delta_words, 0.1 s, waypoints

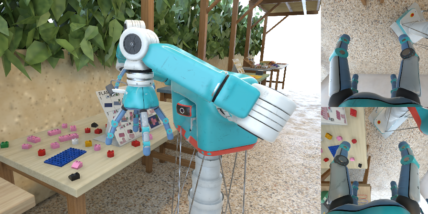R -96 149 928, 0 100 0, 25 0 -97, 126, tips 0 -73 123, 72 0 123, 0 72 123, -72 0 123. L -44 207 533, 0 100 0, -25 0 97, 126, tips 0 73 123, 73 0 123, 0 -73 123, -73 0 123. Base. Camera 482, 0 24 97, 100 -1 0

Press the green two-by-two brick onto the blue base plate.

R left 1 L left 1 down 1 B535496570
